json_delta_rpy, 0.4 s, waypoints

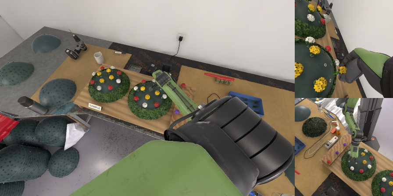R 495 -382 271, 1 -30 -95, 98 -20 8, 23, tips 15 28 124, 24 65 126, 6 67 126, -10 40 64. Head -33 60. Camera 107 -36 939, 42 -27 -87, -54 -84 0

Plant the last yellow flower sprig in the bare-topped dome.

{"arm": {"position": {"x": 34.4, "y": 27.1, "z": -14.6}, "rotation": {"roll": 5.5, "pitch": 4.4, "yaw": -3.8}, "grip": 0.21, "thumb": {"thumb_x": 0.3, "thumb_y": 2.4, "thumb_z": -0.5}, "index": {"index_x": -0.1, "index_y": -1.1, "index_z": -0.2}, "middle": {"middle_x": 0.0, "middle_y": -1.2, "middle_z": -0.3}, "ring": {"ring_x": 0.0, "ring_y": 0.0, "ring_z": 0.4}}, "head": {"pan": 0.1, "tilt": 0.0}}
